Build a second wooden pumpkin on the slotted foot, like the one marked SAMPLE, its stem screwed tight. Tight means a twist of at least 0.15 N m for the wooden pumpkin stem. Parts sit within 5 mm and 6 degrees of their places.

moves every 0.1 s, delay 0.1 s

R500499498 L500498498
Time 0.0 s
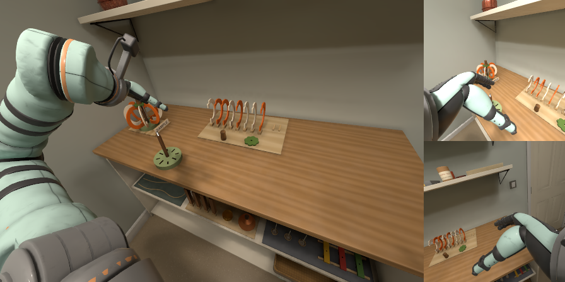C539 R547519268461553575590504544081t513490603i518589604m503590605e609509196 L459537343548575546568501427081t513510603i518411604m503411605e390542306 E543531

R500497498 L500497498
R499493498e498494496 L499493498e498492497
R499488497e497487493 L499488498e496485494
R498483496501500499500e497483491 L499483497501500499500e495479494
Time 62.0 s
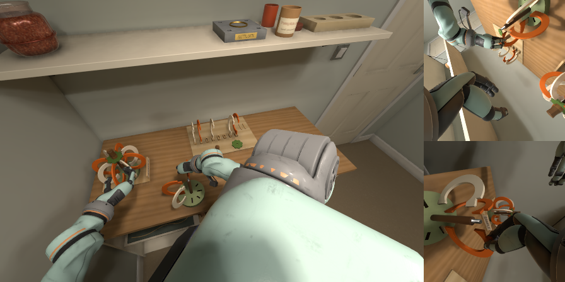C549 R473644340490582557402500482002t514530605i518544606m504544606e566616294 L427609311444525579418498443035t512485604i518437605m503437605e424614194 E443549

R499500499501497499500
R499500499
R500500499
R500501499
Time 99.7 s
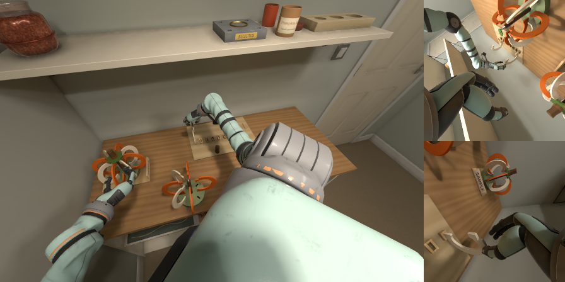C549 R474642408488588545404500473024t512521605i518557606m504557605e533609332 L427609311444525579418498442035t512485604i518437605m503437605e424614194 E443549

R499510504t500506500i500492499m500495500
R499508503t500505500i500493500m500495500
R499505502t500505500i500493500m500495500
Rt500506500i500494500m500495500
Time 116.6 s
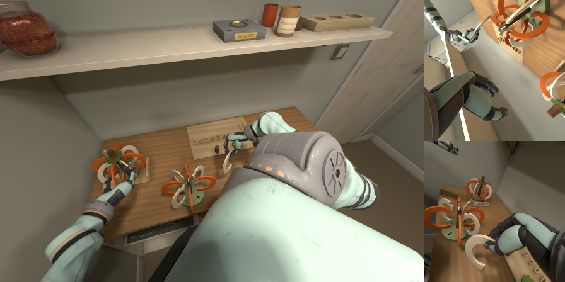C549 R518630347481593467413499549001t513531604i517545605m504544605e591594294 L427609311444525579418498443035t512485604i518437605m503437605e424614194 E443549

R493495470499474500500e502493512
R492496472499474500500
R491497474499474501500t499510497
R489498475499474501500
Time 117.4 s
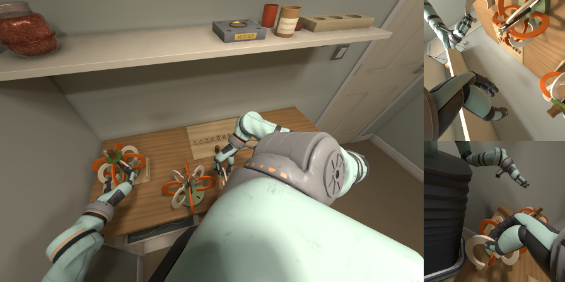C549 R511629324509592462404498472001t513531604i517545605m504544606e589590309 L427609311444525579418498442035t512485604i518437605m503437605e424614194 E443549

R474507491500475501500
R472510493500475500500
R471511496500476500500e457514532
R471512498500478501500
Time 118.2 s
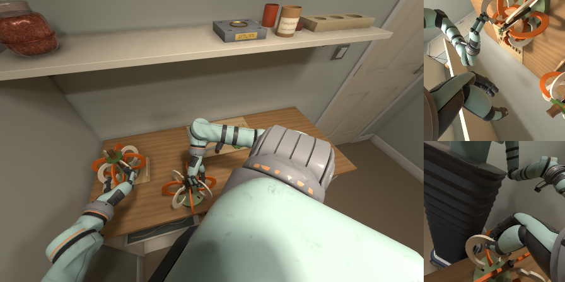C549 R490639319531592475444496417001t513531604i517545605m504544606e557598336 L427609311444525579418498442035t512485604i518437605m503437605e424614194 E443549

R496504499
hold
hold
hold
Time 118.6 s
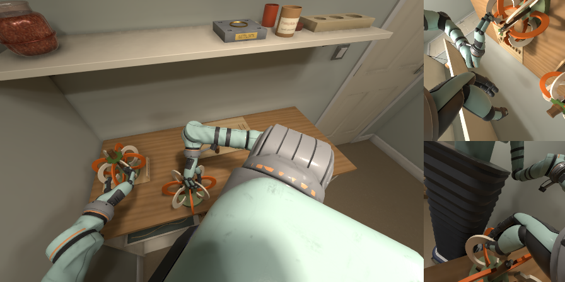C549 R487642319532592476449496414001t513531604i517545605m504544606e553600336 L427609311444525579418498442035t512485604i518437605m503437605e424614194 E443549

R501500499501501501500
R501503499501502501500t501511497
R500504498
R500504498
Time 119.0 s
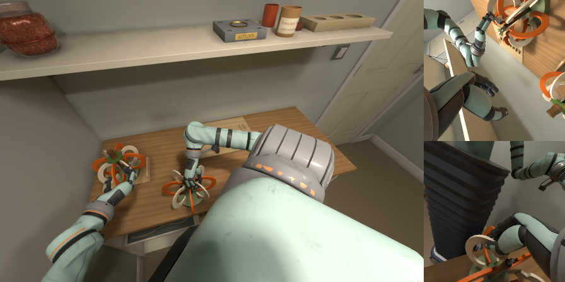C549 R487643320531592476447496415001t513531604i517545605m504544606e554601335 L427609311444525579418498443035t512485604i518437605m503437605e424614194 E443549

R500503498
R500502498
hold
hold
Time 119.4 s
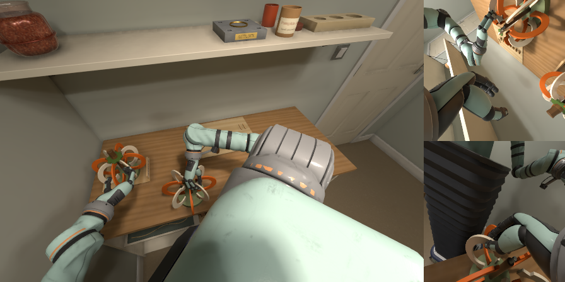C549 R487645320531592476447496415001t513531605i517545605m504544606e554602334 L427609311444525579418498443035t512485604i518437605m503437605e424614194 E443549

hold
R500502499
R500506499
R501506499
R501504498
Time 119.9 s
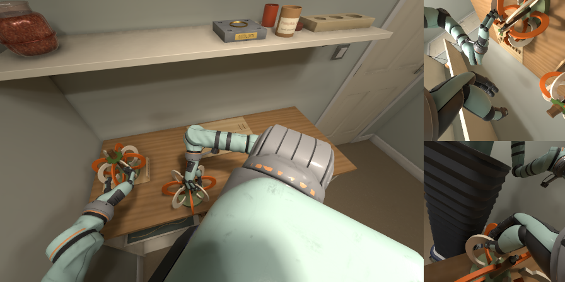C549 R487647320531592476447496415001t513531605i517545605m504544606e553602334 L427609311444525579418498443035t512485604i518437605m503437605e424614194 E443549

R500502498
hold
hold
hold
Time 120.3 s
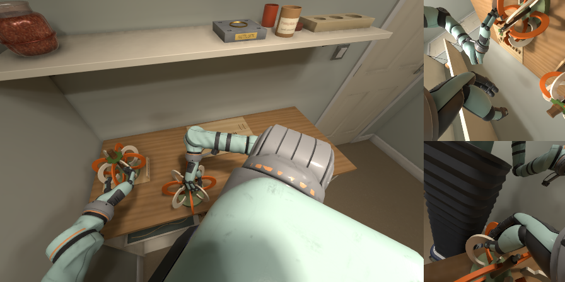C549 R487648320531592476447496415001t513531605i517545605m504544606e553603333 L427609311444525579418498443035t512485604i518437605m503437605e424614194 E443549

Rt500508497i500495498m500497498
R500500499t500503499i500498499m500499499
Rt500499500i500501500m500501500
R501499499t500499500i500501500m500501500
Rt500498500i500502500m500502500
R500496499t500498500i500502500m500503500
R501489499501503501500t500494500i500507500m500507500e505499499
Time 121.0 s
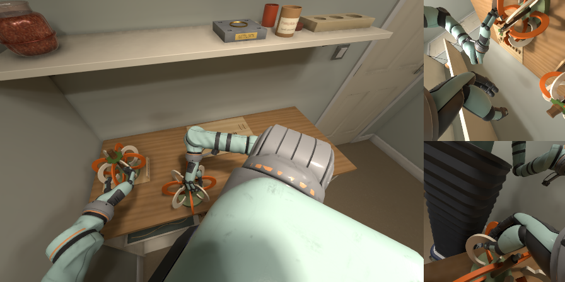C549 R487648320531592477447496415005t513529605i517547605m503546605e553603333 L427609311444525579418498443035t512485604i518437605m503437605e424614194 E443549

R503481500501506502500t500490500i500511500m500512500e512496498
R508474502502511503500t500486500i500516500m500515500e523490497
R514469506503516504500t499483500i500518500m500514500e533486492
R520472512504520505500t499481500i500519500m500518500e538487485
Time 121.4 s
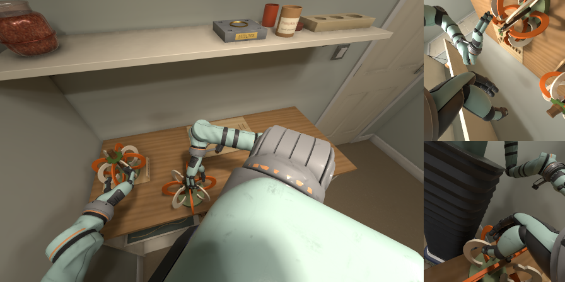C549 R489640321524594475436496423029t513518605i517560606m503559605e559601332 L427609311444525579418498443035t512485604i518437605m503437605e424614194 E443549

R524479518505522505500t500481500i500518500m500518500e539489478
R526489526506523504500t500485500i500515500m500517500e535493473
R527498535506523503500t500492500e527497471
R527505542507524503500e519502471
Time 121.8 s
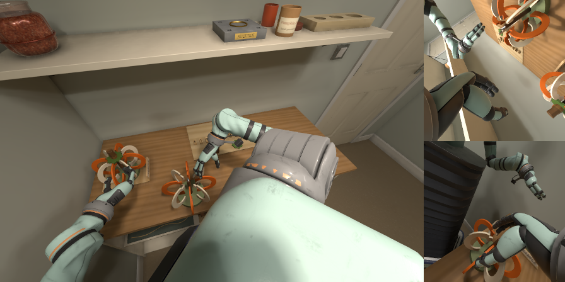C549 R499632332509597478415496448071t513497605i518581606m503580606e575596323 L427609311444525579418498443035t512485604i518437605m503437605e424614194 E443549

R527509546508524502500e512506474
R525509549508524501500e505508480
R522507551509524501500e499509487
R519506550509524500500e495509492
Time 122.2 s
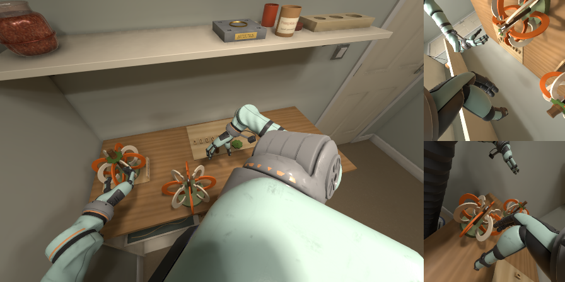C549 R510636353498599487402496482075t512496605i518583606m503583605e581598313 L427609311444525579418498443035t512485604i518437605m503437605e424614194 E443549

R517507549509524499500e491511496
R518511547509524498500e488513497
R519516545509524497500e486515496
R521522542509525497500
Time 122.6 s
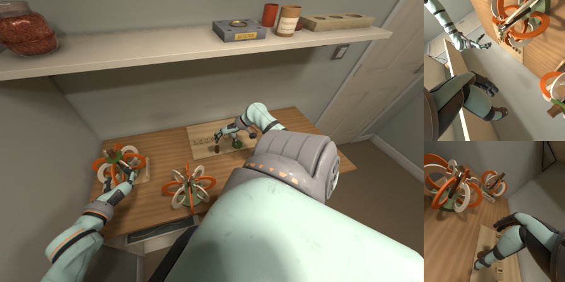C549 R518641375497600500402497518075t512496605i518583606m503583605e578602311 L427609311444525579418498443035t512485604i518437605m503437605e424614194 E443549

R523529538508525496500
R524534534508524495500
R523537531508524494500
R519536526507523494500
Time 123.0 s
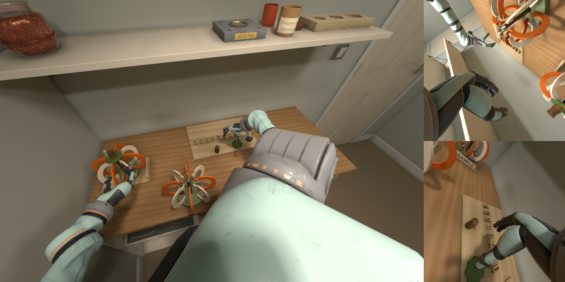C549 R528655393504599510415498552075t512496605i518583606m503583605e570609309 L427609311444525579418498443035t512485604i518437605m503437605e424614194 E443549

R516534520506521494500e473515498
R512530515505518494500
R508525510504515495500
R505519506503510496500
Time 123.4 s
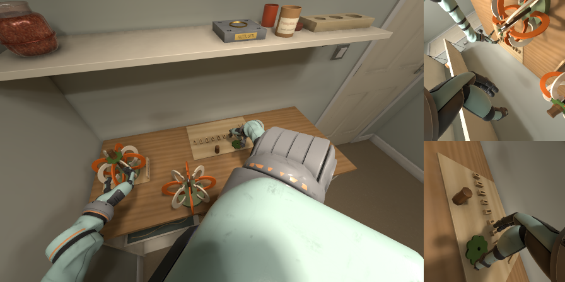C549 R535669402515598514433499575075t512496605i518583606m503583605e560615309 L427609311444525579418498442035t512485604i518437605m503437605e424614194 E443549

R503513503502505497500
R501506501501502498500
R500501499500501499500
hold
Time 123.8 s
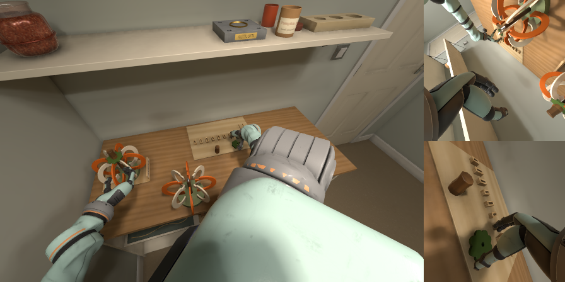C549 R536675404519597515439500579075t512496605i518583606m503583605e555616310 L427609311444525579418498442035t512485604i518437605m503437605e424614194 E443549

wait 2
R500499499t500498499i499501499m500488498
Rt500496499i497504499m500466486
R500498499t500494498i496505498m501459470
Rm502467461
